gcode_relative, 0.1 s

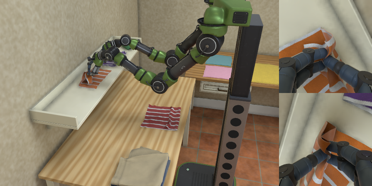R 821 -84 419, 57 0 -82, -71 -50 -49, 0, tips 0 -5 141, 12 7 144, -12 6 144. L 821 117 417, 57 12 -82, 69 -61 39, 0, tips 0 6 141, 12 -6 144, -12 -7 144. Base. Camera 69 1521 1182, 24 -82 -51, -96 -27 -2

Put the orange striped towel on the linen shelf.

T1 G91 G1 X-2.9 Y0.5 Z-3.9 A-0.4 B-0.6 C0.0 S0.0
T2 G91 G1 X-2.7 Y0.1 Z-4.0 A-0.7 B-0.2 C0.1 S0.0
